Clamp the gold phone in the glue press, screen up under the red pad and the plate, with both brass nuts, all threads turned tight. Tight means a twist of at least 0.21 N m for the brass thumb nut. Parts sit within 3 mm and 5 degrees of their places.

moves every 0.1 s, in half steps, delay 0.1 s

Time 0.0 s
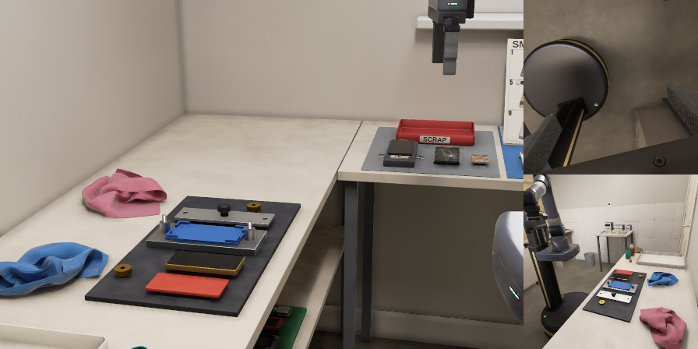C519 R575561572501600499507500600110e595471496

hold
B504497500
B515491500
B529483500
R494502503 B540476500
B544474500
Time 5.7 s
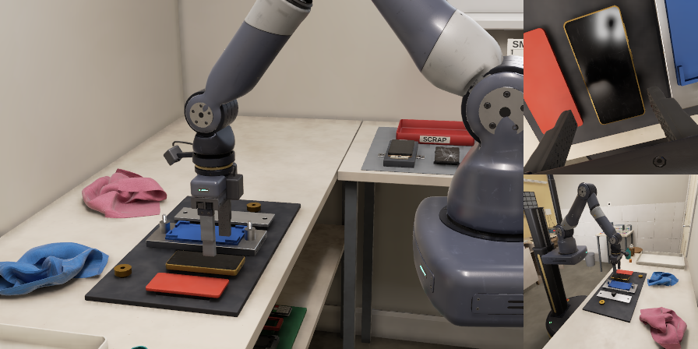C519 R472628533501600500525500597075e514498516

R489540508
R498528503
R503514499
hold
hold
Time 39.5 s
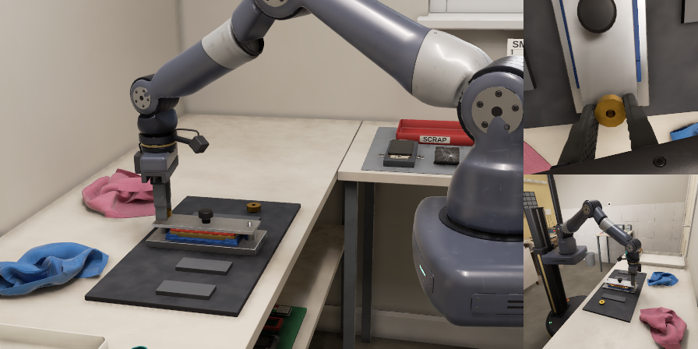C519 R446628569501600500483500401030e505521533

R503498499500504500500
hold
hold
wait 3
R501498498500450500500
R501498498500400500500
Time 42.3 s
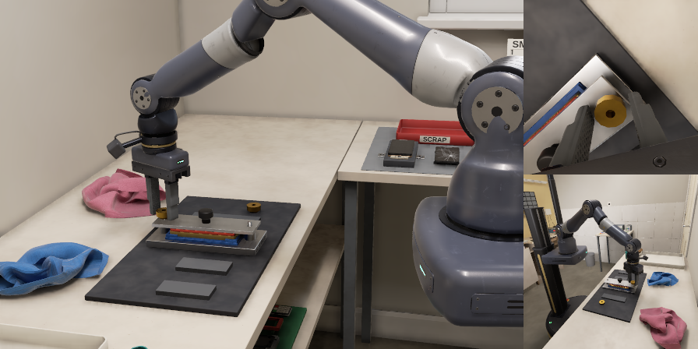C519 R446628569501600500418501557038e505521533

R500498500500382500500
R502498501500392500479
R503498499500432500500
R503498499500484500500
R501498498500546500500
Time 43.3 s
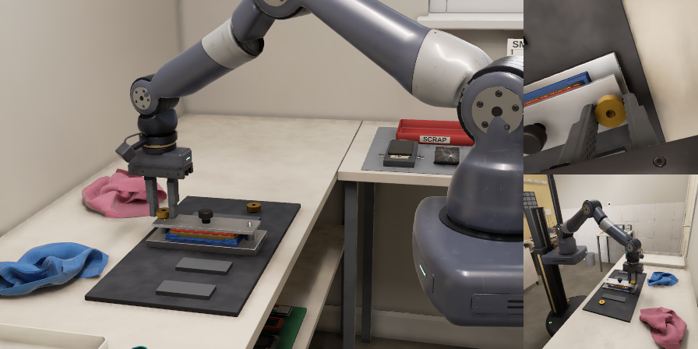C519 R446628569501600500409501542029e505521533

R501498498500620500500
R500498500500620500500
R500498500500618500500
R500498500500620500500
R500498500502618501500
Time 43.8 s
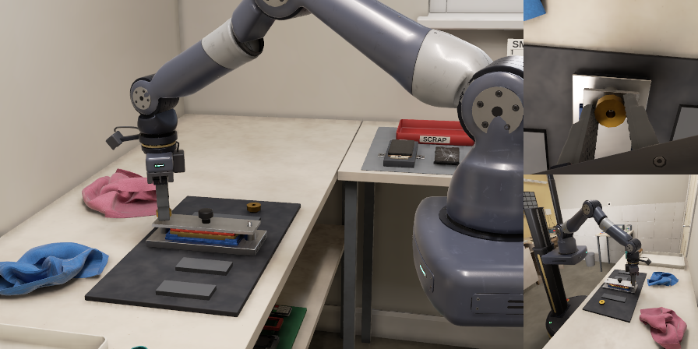C519 R446628569501600500499500600029e505521533

R500498500502618501500
R500498500499616502500
R502498501499618502500
R502498501502618501500
R500498500500618500500
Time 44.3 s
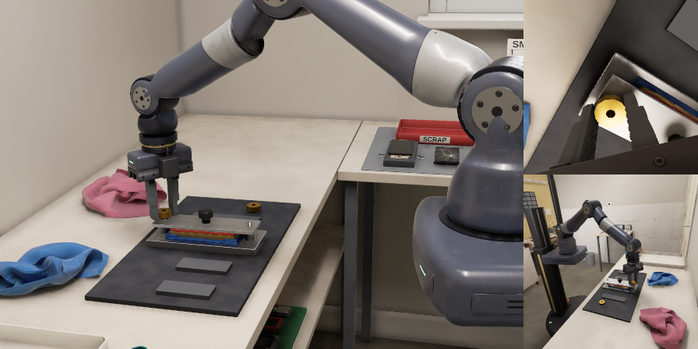C519 R446628569501600500589499545029e505521533

R500500500500618500500
R500500500500618500500
R502500501502618501500
R502500501502618501500
R502500501500620500500
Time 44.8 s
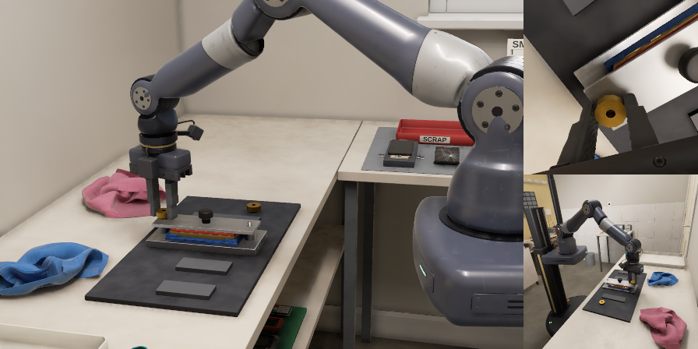C519 R446628569501600500580499440029e505521533

R503500499500618500500
R503500499500620500500
R503500499500612500510
R503500499500568500509
R500498500500524500500
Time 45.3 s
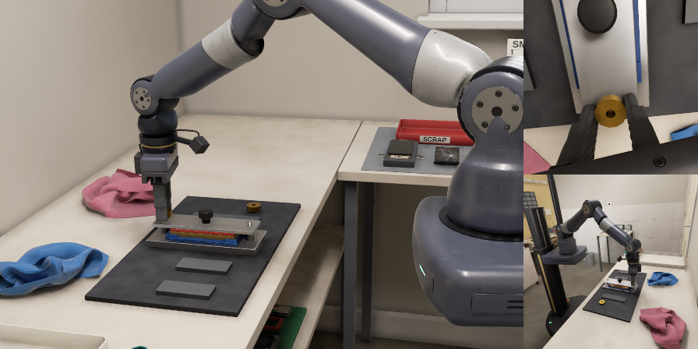C519 R446628569501600500483500401034e505521533

hold
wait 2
R503498499
hold
hold
R503498499502450501500
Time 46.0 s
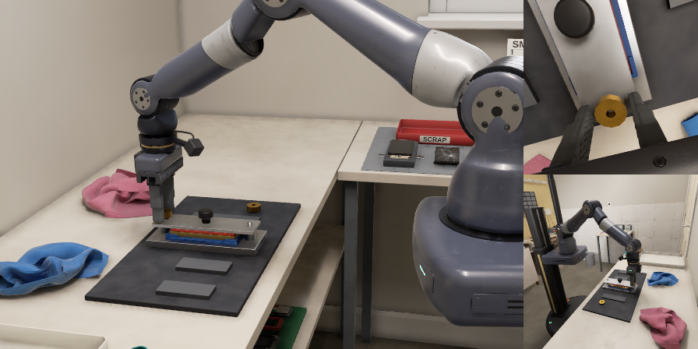C519 R446628569501600500473500404038e505521533

R503498499500402500500
R501498498500382500500
R500498500500382500500
R503498499500380500500
R503498499500382500500
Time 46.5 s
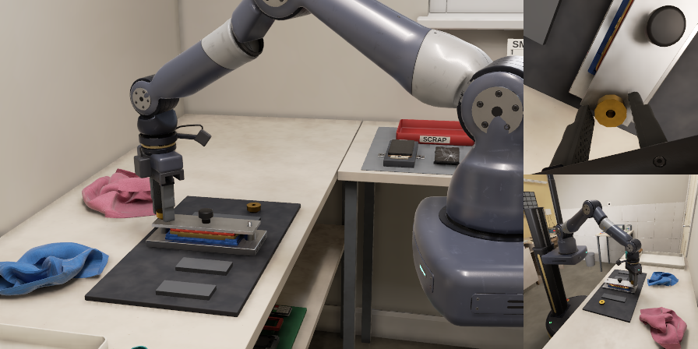C519 R446628569501600501551500414038e505521533

R502498501500384500500
R502498501500380500500
R503498499500380500500
R501498498500382500500
R501498498500382500500
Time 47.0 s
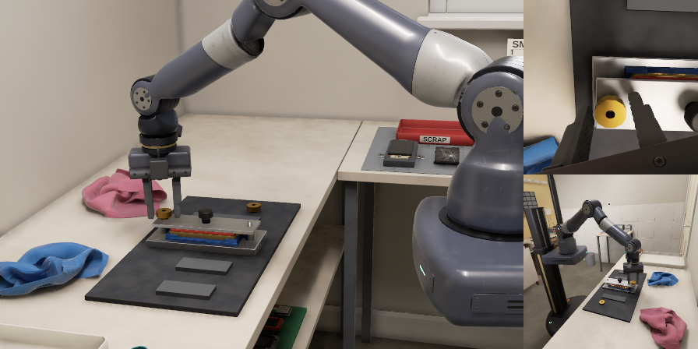C519 R446628569501600501598499518038e505521533

R503498499500382500500
R502498501500384500500
R502498501500382500500
R503498499500382500500
R501498498500382500500
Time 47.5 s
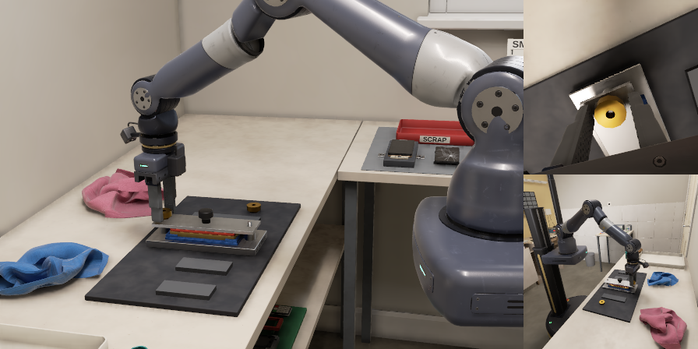C519 R446628569501600500527499596038e505521533

R501498498500384500500
R503498499500382500500
R503498499500382500500
R502498501500380500500
R500498500502380501500
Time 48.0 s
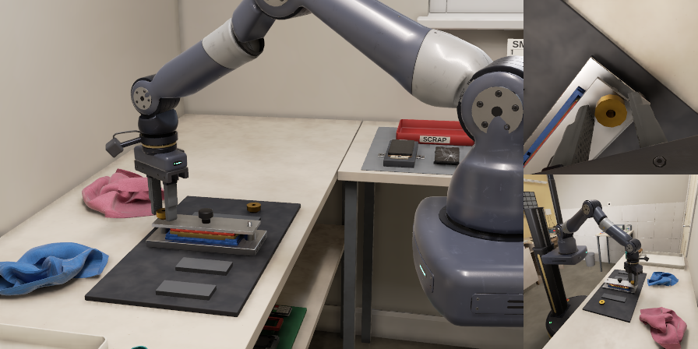C519 R446628569501600500426501567038e505521533

R503498499502384501500
R503498499500384500500
R502498501500384500500
R501500498500384500500
R501498498500390500479
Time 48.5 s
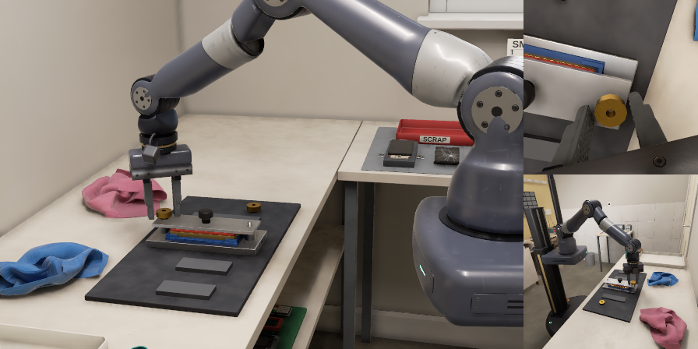C519 R446628569501600500407501464038e505521533

R503498499500430500500
R503498499500484500500
R503498499500546500500
R503498499500594500500
R503498499500614500500
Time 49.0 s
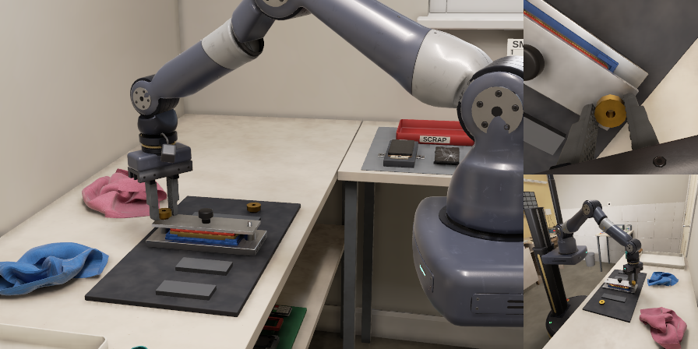C519 R446628569501600500415501448029e505521533

R503498499500620500500
R503498499500618500500
R503498499500618500500
R503498499500618500500
R503498499500620500500
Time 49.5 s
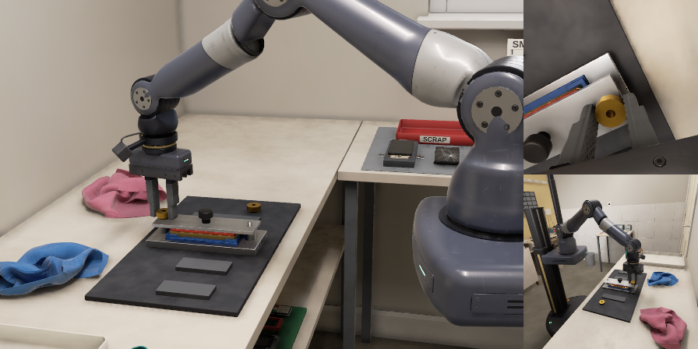C519 R446628569501600500416501554029e505521533

R503498499500618500500
R501498498500618500500
R500498500500618500500
R502498501500618500500
R502498501500616500500
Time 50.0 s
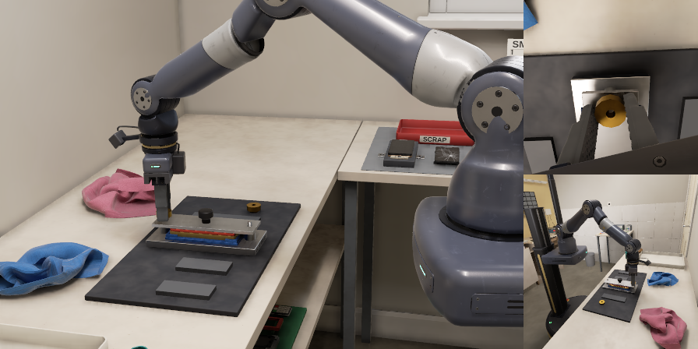C519 R446628569501600500500500600029e505521533

R502498501500620500500
R502498501500620500500
R502498501500616500500
R502498501500618500500
R502498501500618500500
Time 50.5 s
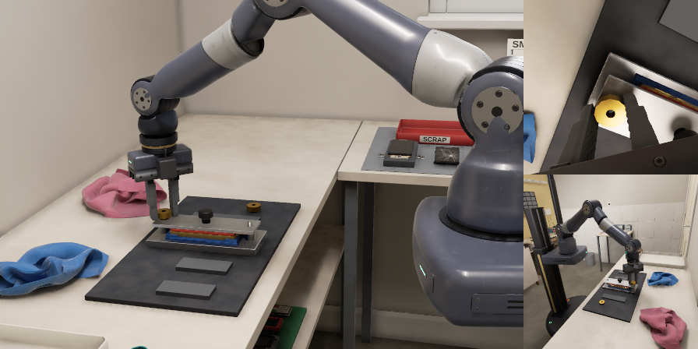C519 R446628569501600500594499534029e505521533

R502498501500618500500
R502498501500618500500
R502498501500618500500
R502498501500620500500
R502498501500618500500
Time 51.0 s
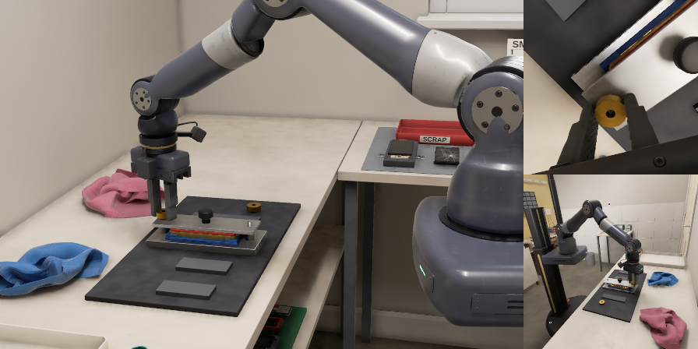C519 R446629569501600500572500430029e505521533

R502498501500618500500
R503498499500618500500
R503498499500612500510
R503498499500568500509
R503498499500524500500
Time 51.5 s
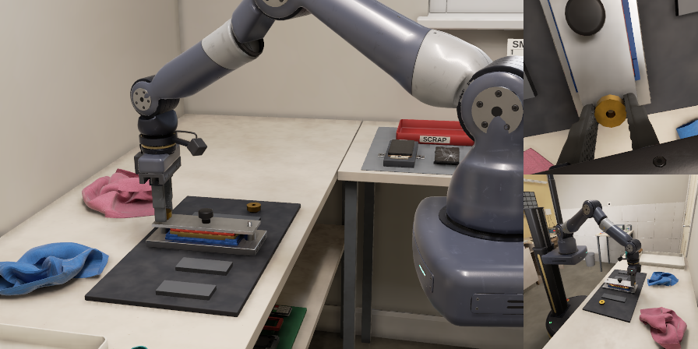C519 R446629569501600500476500403034e505521533

hold
hold
hold
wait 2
R502498501500452500500
R502498501500402500500
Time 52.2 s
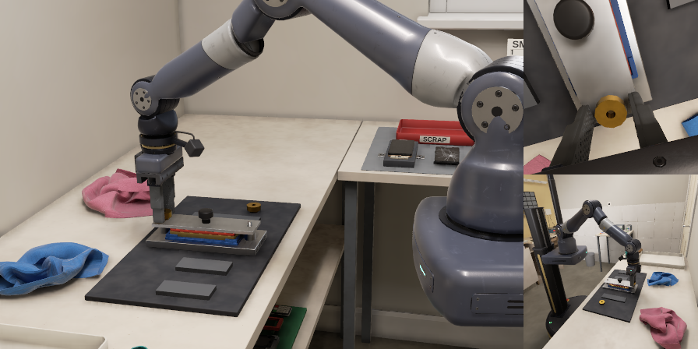C519 R446629569501600500477500403038e505521533

R501500498500388500500
R501498498500386500500
R503498499500384500500
R503498499499382502500
R503498499499386502500
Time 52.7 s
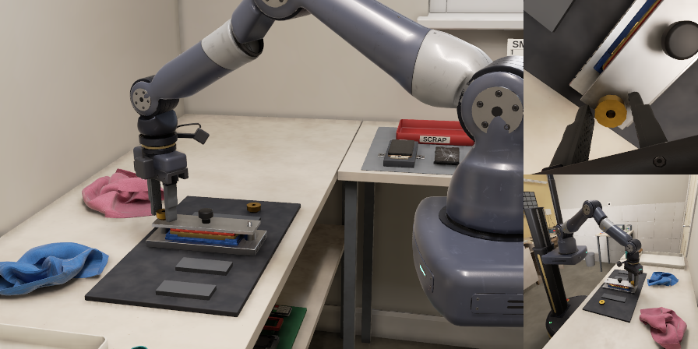C519 R446629569501600500574499433038e505521533

R502498501500384500500
R500498500500384500500
R501498498500384500500
R503498499500386500500
R503498499500386500500
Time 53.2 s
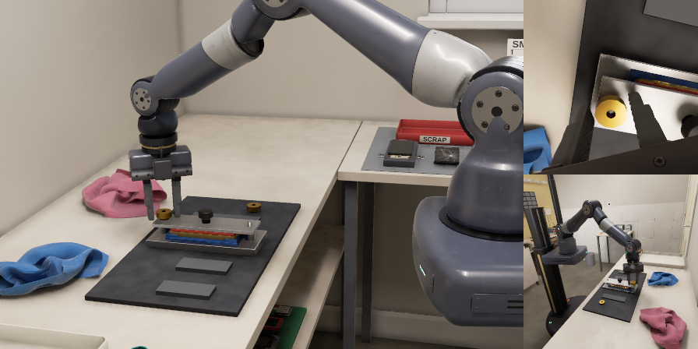C519 R446629569501600500597499525038e505521533

R502498501500386500500
R502498501502384501500
R503498499500386500500
R501498498500384500500
R501498498500384500500
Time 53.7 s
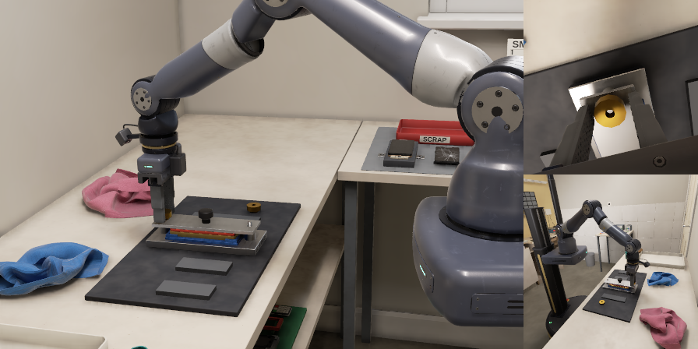C519 R446629569501600500512500599038e505521533

R503498499500386500500
R503498499500386500500
R502498501500384500500
R500498500500386500500
R501498498500384500500
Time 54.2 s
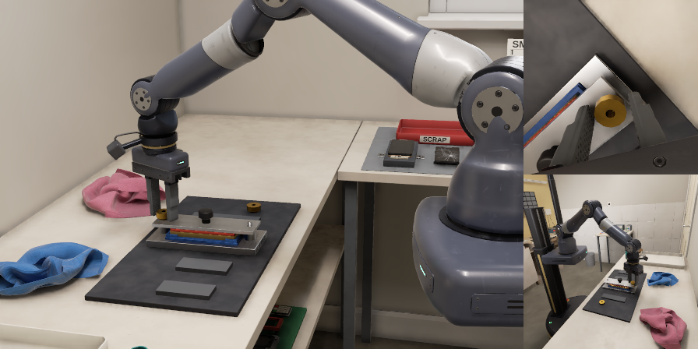C519 R446629569501600500418501557038e505521533

R503498499500386500500
R503498499502392501479
R503498499502434501500
R501498498500484500500
R502498501499544502500
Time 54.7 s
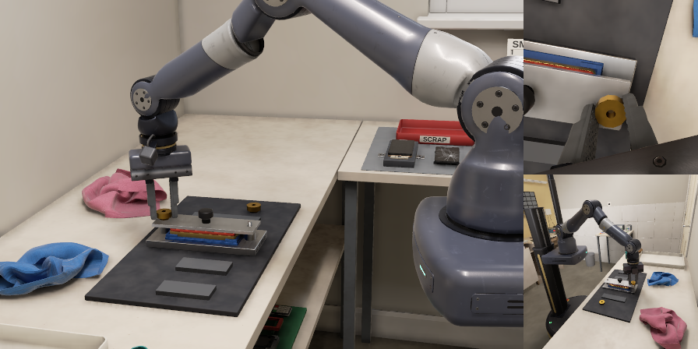C519 R446629569501600501402501478028e505521533

R502498501499592502500
R502498501500610500500
R502498501500616500500
R502498501500618500500
R502498501500618500500
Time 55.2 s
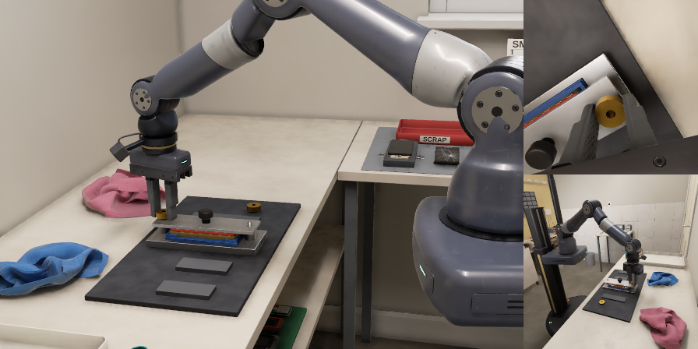C519 R446629569501600501421500561027e505521533

R502498501500616500500
R502498501500614500500
R502498501500614500500
R502498501500616500500
R502498501500616500500
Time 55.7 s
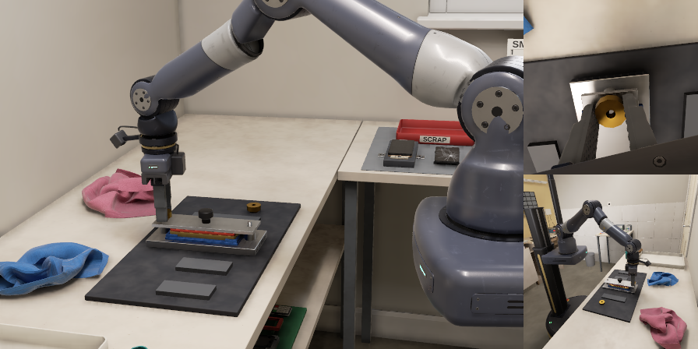C519 R446629569501600500507500600027e505521533

R502498501500618500500
R502498501500616500500
R502498501500614500500
R502498501502616501500
R502498501502616501500
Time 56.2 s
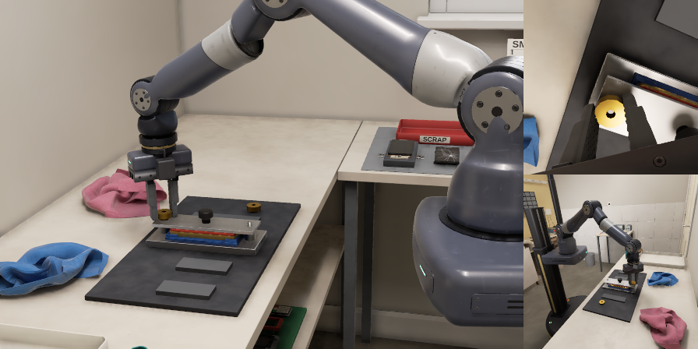C519 R446629569501600500596499529027e505521533

R502498501500616500500
R502498501500616500500
R501498498502618501500
R501498498502618501500
R501498498500620500500
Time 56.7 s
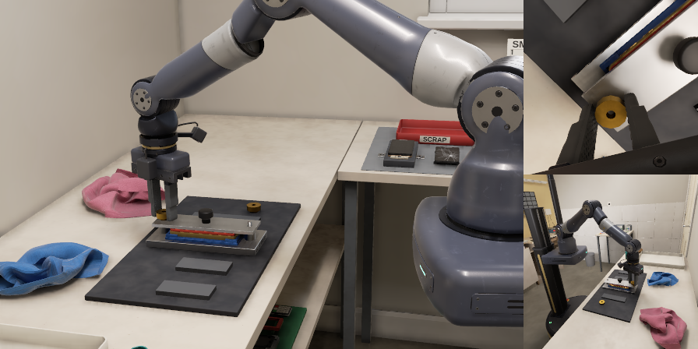C519 R446629569501600501572500430030e505521533

R502498501499618502500
R502498501499618502500
R502498501500612500500
R500498500500568500500
hold
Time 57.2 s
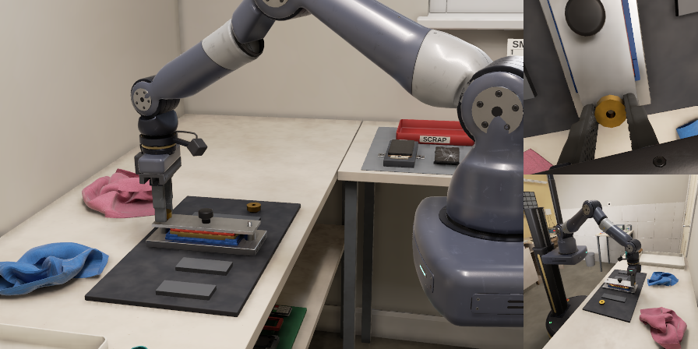C519 R446629569501600500477500403028e505521533

R503498499500504500500
hold
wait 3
R503498499500500500511
R503498499500492500500
R503498499500458500500
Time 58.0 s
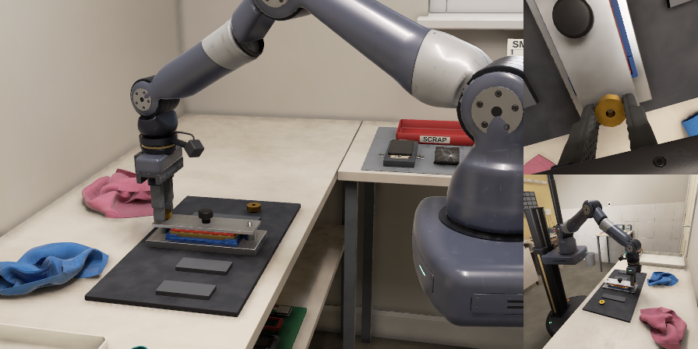C519 R446629569501600500472500404028e505521533

R502498501500422500500
R500498500500404500500
R501498498500402500500
R503498499500400500500
R503498499500400500500
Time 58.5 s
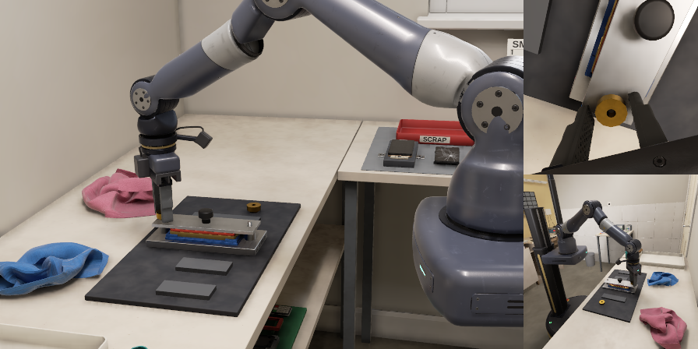C519 R446629569501600500548500412038e505521533

R503498499500402500500
R501498498500400500500
R501498498500398500500
R503498499500406500479
R502498501499442502500
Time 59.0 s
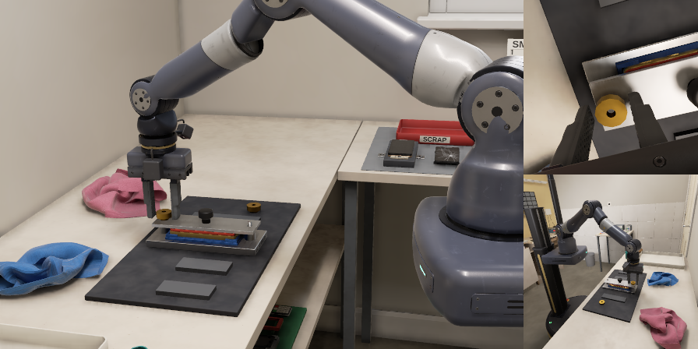C519 R446629569501600500598499478038e505521533

R502498501499488502500
R502498501500540500500
R503498499500580500500
R501498498500598500500
R501498498500602500500
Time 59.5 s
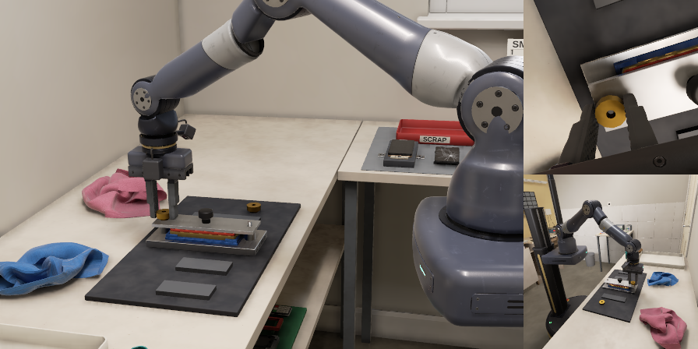C519 R446629569501600500593499464028e505521533

R502500501502600501500
R502500501502600501500
R500498500500602500500
R500498500500602500500
R500498500500602500500
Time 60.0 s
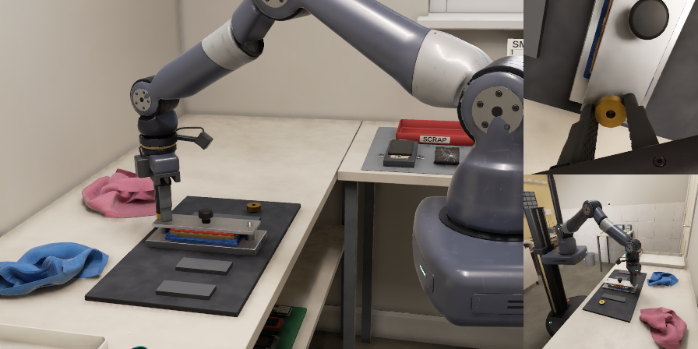C519 R446629569501600500527500404030e505521533

R502498501500596500500
R503498499502562501500
hold
hold
R503500499500500500500
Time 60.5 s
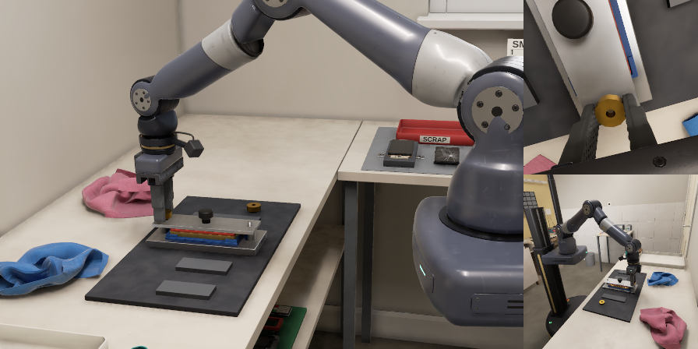C519 R446629569501600501472501404027e505521533

R503500499500500500513
hold
hold
hold
R500494500499496502500
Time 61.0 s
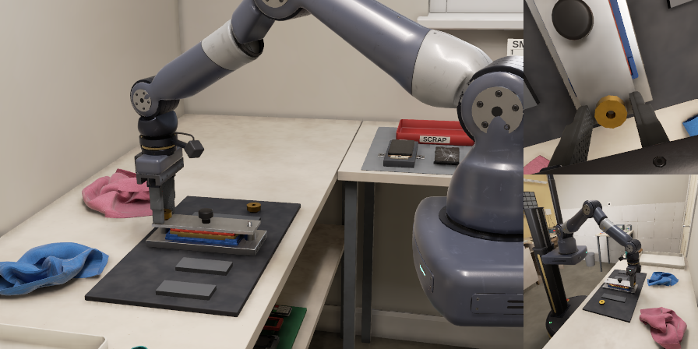C519 R446629569501600501472501404040e505521533

R500480500500476500500
R503464502500450500500
R516456509500418500500
R531460522500396500500
R547474535500386500500
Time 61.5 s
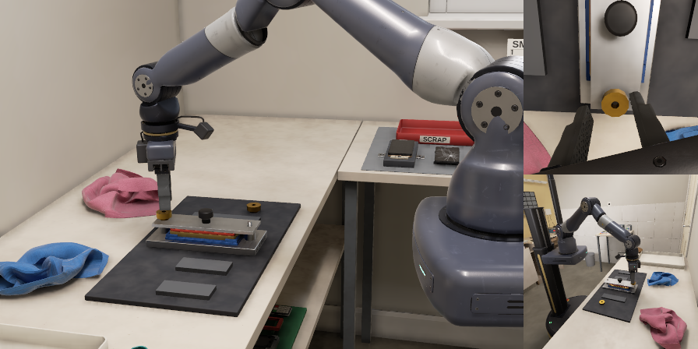C519 R448622571501600501518500402040e507517533

R560490545500384500503
R567500551500382500500
R566500550500384500500
R567504551500382500500
R566506550500384500500
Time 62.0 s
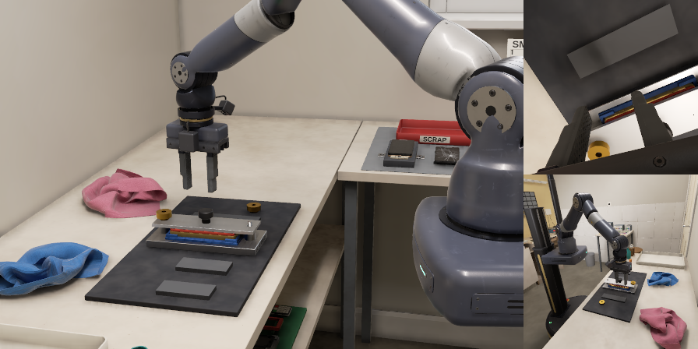C519 R464620584500600500596500471043e516511539

R567510551501382498500
R566514550503384499500
R566518550502382501500
R562518549500388500500
R552514538501410498500
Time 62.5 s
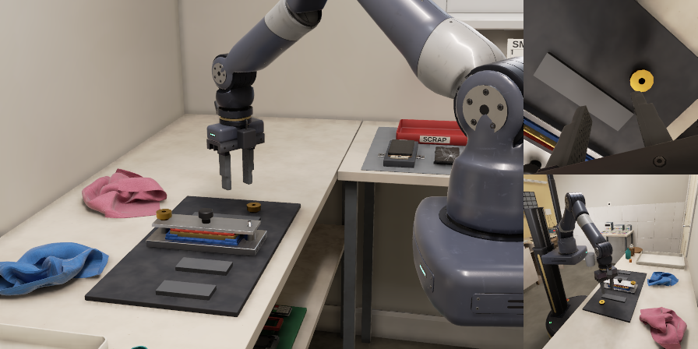C519 R480623596500600500577500564043e524511548

R535508527501438498500
R518504512501468498500
R505502503500490500500
hold
R501498498
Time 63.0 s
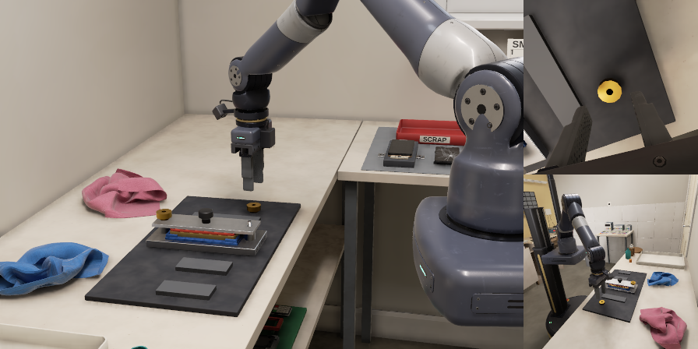C519 R488626603501600500536500593043e528512552

hold
hold
hold
R500498496
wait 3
R500516500
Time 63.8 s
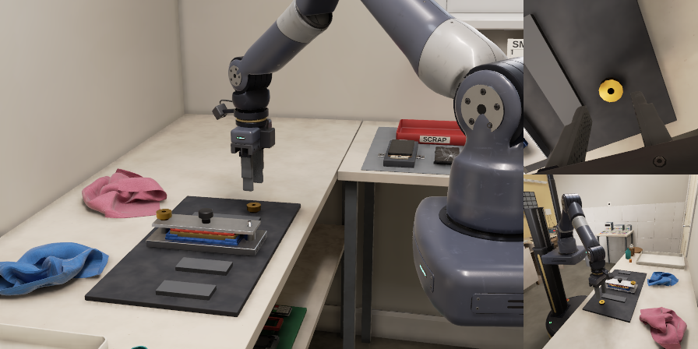C519 R488626602501600500537500593043e528512552

R500534500500498500500
R501546498
R501548498502498501500
R501540498
R501528498500500500474
